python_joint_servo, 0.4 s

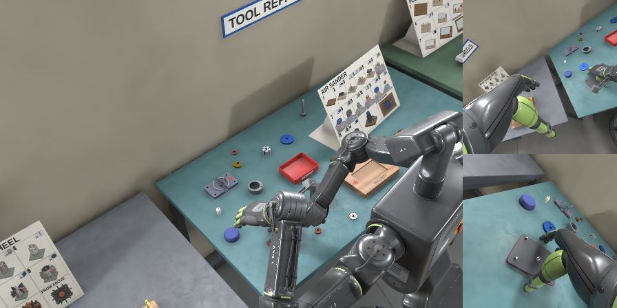R joints 72 -1 -102 96 -148 87 -79, 416 115 875, 3 0 -100, 100 6 3, 96, tips 15 -12 123, 23 106 124, 6 106 125, -10 40 66, -21 39 60. L joints 104 88 -47 130 103 -106 44, 291 342 1248, 0 0 -100, -100 0 0, 96, tips 15 12 123, 21 -106 124, 4 -106 125, -13 -107 122, -28 -104 102. Torso joints 470. Base. Camera -247 878 2266, 55 -47 -69, -72 -69 -10
right.servo_j([1.253, -0.015, -1.788, 1.673, -2.582, 1.515, -1.377])
right.gripper.move(0.096)
right.move_thumb(0.015, -0.012, 0.123)
right.move_index(0.023, 0.106, 0.124)
right.move_middle(0.006, 0.106, 0.125)
right.move_ring(-0.010, 0.040, 0.066)
right.move_little(-0.021, 0.039, 0.060)
left.servo_j([1.820, 1.528, -0.823, 2.274, 1.792, -1.849, 0.770])
left.gripper.move(0.096)
left.move_thumb(0.015, 0.012, 0.123)
left.move_index(0.021, -0.106, 0.124)
left.move_middle(0.004, -0.106, 0.125)
left.move_ring(-0.013, -0.107, 0.122)
left.move_little(-0.028, -0.104, 0.102)
torso.move(0.470)
base.move(0.000, 0.000, 0.000)

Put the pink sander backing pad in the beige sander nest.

right.servo_j([1.249, -0.017, -1.794, 1.664, -2.584, 1.507, -1.376])
right.move_ring(-0.010, 0.039, 0.066)
left.servo_j([1.819, 1.528, -0.823, 2.273, 1.791, -1.848, 0.769])
